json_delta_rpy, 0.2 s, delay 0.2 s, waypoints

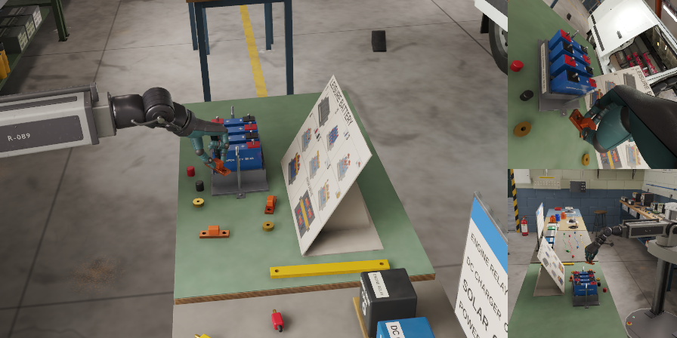R 662 -119 148, 15 -24 -96, 93 35 7, 10, tips 15 34 122, 24 60 122, 6 59 123, -8 29 65, -17 31 57. Base. Camera 160 -1337 949, 38 76 -54, 88 -47 -5

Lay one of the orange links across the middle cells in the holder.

{"arm": {"position": {"x": 48.7, "y": 104.0, "z": 30.0}, "rotation": {"roll": -1.2, "pitch": -0.6, "yaw": -25.1}, "grip": 0.00, "thumb": {"thumb_x": 2.8, "thumb_y": 24.9, "thumb_z": -11.5}, "index": {"index_x": -2.1, "index_y": -11.3, "index_z": -3.7}, "middle": {"middle_x": -1.0, "middle_y": -13.9, "middle_z": -6.7}, "ring": {"ring_x": -0.3, "ring_y": -0.8, "ring_z": 0.2}, "little": {"little_x": 0.5, "little_y": -1.1, "little_z": 2.0}}, "base": {"forward": 0.3, "left": -0.4, "turn_left": 0.0}}
